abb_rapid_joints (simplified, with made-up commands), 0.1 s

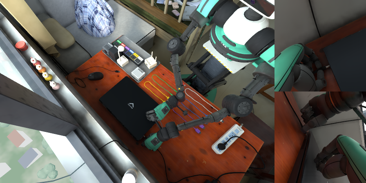R joints 63 -1 -74 64 -21 -63 50, 665 79 39, 59 -34 -73, 79 42 44, 0, tips 12 43 122, 21 51 126, 3 51 125, -13 51 122, -28 53 109. L joints 72 17 -57 40 46 -46 40, 751 168 0, 6 -26 -96, -97 -23 0, 0, tips 18 -36 106, 19 -55 107, 7 -45 62, -10 -43 55, -22 -42 50. Torso joints 211. Base. Camera 816 218 878, -19 -36 -91, -85 53 -3
T_ROB_R: MoveAbsJ [62.6,-1.5,-74.0,63.9,-20.7,-62.9,50.2], v10, fine, tool0;
T_ROB_R: g_MoveTo 0.0;
T_ROB_R: Set_thumb [11.9,42.9,122.0];
T_ROB_R: Set_index [20.5,50.6,125.7];
T_ROB_R: Set_middle [3.2,50.9,125.4];
T_ROB_R: Set_ring [-12.6,50.7,121.9];
T_ROB_R: Set_little [-28.0,53.2,109.1];
T_ROB_L: MoveAbsJ [72.4,17.1,-57.2,40.2,46.2,-46.1,39.9], v10, fine, tool0;
T_ROB_L: g_MoveTo 0.0;
T_ROB_L: Set_thumb [17.7,-36.4,105.7];
T_ROB_L: Set_index [19.0,-55.1,107.4];
T_ROB_L: Set_middle [6.7,-45.4,62.3];
T_ROB_L: Set_ring [-9.8,-43.0,55.2];
T_ROB_L: Set_little [-22.3,-42.4,50.4];
Set_torso [210.6];
Set_base [0.0,0.0,0.0];

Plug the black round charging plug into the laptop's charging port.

T_ROB_R: MoveAbsJ [62.4,-2.2,-74.3,61.5,-20.0,-61.6,50.3], v100, fine, tool0;
T_ROB_R: Set_thumb [12.4,42.4,121.2];
T_ROB_R: Set_index [21.6,48.0,124.6];
T_ROB_R: Set_middle [3.7,48.8,124.7];
T_ROB_R: Set_ring [-12.6,51.0,121.9];
T_ROB_R: Set_little [-27.9,54.0,109.1];
T_ROB_L: MoveAbsJ [72.9,15.9,-57.1,38.2,46.5,-45.5,39.2], v80, fine, tool0;
T_ROB_L: g_MoveTo 0.3;
T_ROB_L: Set_thumb [19.1,-48.5,99.4];
T_ROB_L: Set_index [21.7,-41.2,97.4];
T_ROB_L: Set_middle [6.7,-45.4,62.6];
T_ROB_L: Set_ring [-9.9,-43.2,55.0];
T_ROB_L: Set_little [-22.0,-42.3,50.6];
Set_base [0.0,-0.1,0.0];
